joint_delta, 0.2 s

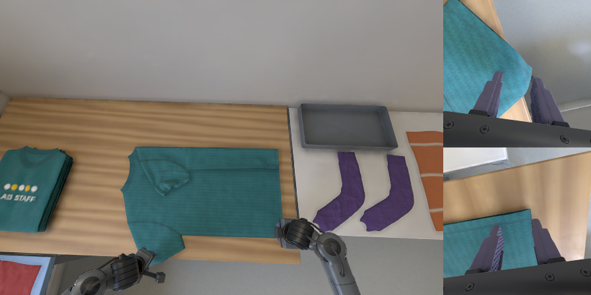R joints -31 17 -4 114 -55 -75 -24, 201 -232 38, 0 0 -100, -100 0 0, 42. L joints -48 45 -19 123 -25 -60 132, 85 268 42, 0 0 -100, -89 45 0, 42. Torso joints 591. Base. Head 2 69. Camera 216 2 899, 36 1 -93, 3 -100 0

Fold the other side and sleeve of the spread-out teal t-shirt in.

R500513488496516509500500 L483481518495514504531500 B500500500
